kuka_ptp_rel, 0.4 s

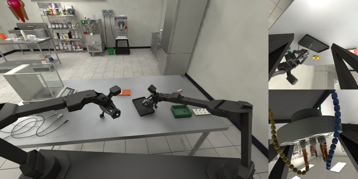R joints 37 25 90 56 22 -66, 505 -53 98, 41 70 -59, -86 51 1, 64. L joints 57 -7 104 -7 54 15, 307 131 190, 35 -35 -87, 70 71 0, 66. Camera -119 4 663, 81 3 -58, 4 -100 0

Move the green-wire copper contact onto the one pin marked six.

R: PTP_REL {A1 -1.85, A2 3.73, A3 -2.59, A4 3.60, A5 1.07, A6 -5.22}
R: GRIP(58.0)
L: GRIP(65.8)
